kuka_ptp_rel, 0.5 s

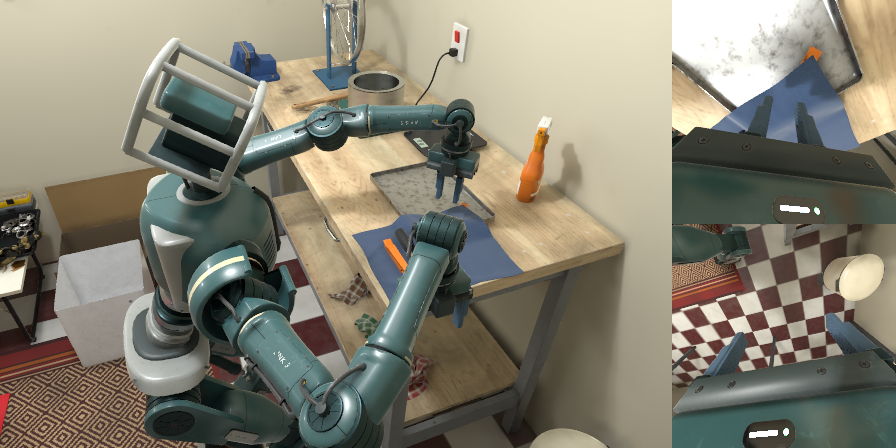R joints 136 77 -108 117 -69 109 -47, 338 -353 975, 0 0 -100, 100 -1 0, 110. L joints 109 -9 -112 25 -59 98 -108, 597 20 953, -1 -1 -100, 65 -76 0, 32. Torso joints 244. Base. Camera 0 -842 1647, 26 75 -61, 94 -34 -1

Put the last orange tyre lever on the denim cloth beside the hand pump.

R: PTP_REL {A1 -0.03, A2 0.00, A3 -0.02, A4 0.04, A5 -0.03, A6 -0.05, A7 0.03}
L: PTP_REL {A1 -4.04, A2 -8.18, A3 -2.15, A4 -19.37, A5 -0.64, A6 4.68, A7 -11.89}
